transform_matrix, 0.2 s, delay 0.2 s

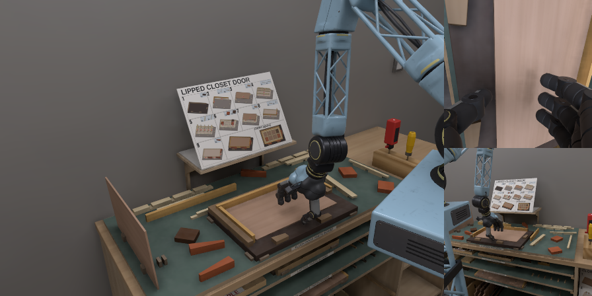R 531 -93 934, 41 -11 -91, 88 -23 42, 68, tips 0 -51 177, 30 40 178, 0 40 178, -30 40 178. Base. Camera -25 807 1610, 64 -65 -40, -72 -69 -5
matrix: 0.253 0.878 0.406 0.531 0.967 -0.229 -0.107 -0.093 -0.001 0.420 -0.908 0.934; gripper: 0.068; thumb: 0.000 -0.051 0.177; index: 0.030 0.040 0.178; middle: 0.000 0.040 0.178; ring: -0.030 0.040 0.178
base: 0.000 0.000 0.000

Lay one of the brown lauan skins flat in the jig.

matrix: 0.253 0.870 0.424 0.543 0.967 -0.229 -0.108 -0.097 0.003 0.437 -0.899 0.933; gripper: 0.065; thumb: 0.000 -0.047 0.177
